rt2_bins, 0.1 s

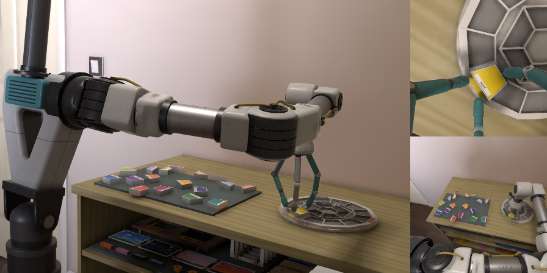R 488 -485 45, 0 0 -100, 0 -100 0, 48, tips 0 -22 200, 41 24 200, -19 11 200. Base. Camera -776 -1072 494, 80 56 -19, 58 -81 4

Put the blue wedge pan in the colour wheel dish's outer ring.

0 126 142 132 128 128 111 185 128 128 128 128 128 128 128 128 128 128 128 128
